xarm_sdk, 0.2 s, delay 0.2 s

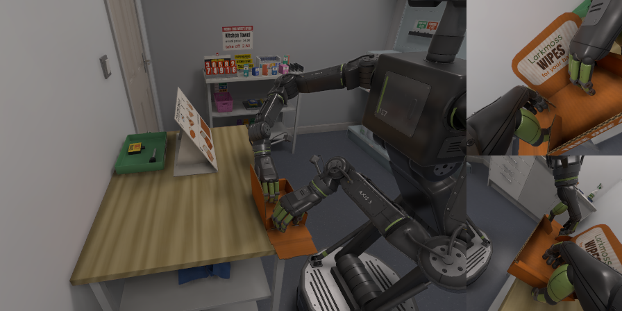R 434 -74 835, -1 3 -100, -1 100 3, 59, tips 15 10 124, 21 88 125, 5 81 124, -12 79 121, -28 81 109. L 424 79 848, 12 0 -99, -99 -3 -12, 39, tips 15 -20 125, 21 -74 125, 4 -74 126, -13 -75 122, -28 -77 109. Base. Camera 665 614 1433, -12 -84 -52, -99 16 -2
right.set_servo_cartesian([434.0, -74.1, 835.4, 178.4, -0.4, -179.6])
right.set_gripper_position(525)
right.move_thumb(15.0, 10.4, 124.4)
right.move_index(20.7, 88.3, 125.1)
right.move_middle(4.5, 81.0, 124.0)
right.move_ring(-12.2, 79.5, 121.4)
right.move_little(-27.5, 81.0, 109.1)
left.set_servo_cartesian([423.9, 78.8, 848.2, -173.0, -0.4, -88.4])
left.set_gripper_position(346)
left.move_thumb(15.0, -19.6, 124.6)
left.move_index(20.6, -73.5, 124.9)
left.move_middle(4.4, -74.0, 125.8)
left.move_ring(-12.6, -74.7, 121.5)
left.move_little(-27.7, -76.9, 109.4)
base.move(0.0, 0.0, 0.0)

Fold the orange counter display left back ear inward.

right.set_servo_cartesian([431.2, -77.9, 822.0, 180.4, -0.8, -179.5])
right.set_gripper_position(392)
right.move_thumb(15.0, 15.2, 124.4)
right.move_index(20.7, 84.3, 125.1)
right.move_middle(4.5, 81.4, 125.0)
right.move_ring(-12.3, 79.3, 121.4)
right.move_little(-27.6, 80.8, 109.1)
left.set_servo_cartesian([428.4, 51.4, 846.5, -169.1, -0.3, -88.3])
left.set_gripper_position(349)
left.move_thumb(15.5, -19.4, 124.6)
left.move_index(20.7, -73.4, 124.9)
left.move_ring(-12.6, -75.1, 121.5)
left.move_little(-27.6, -77.3, 109.4)
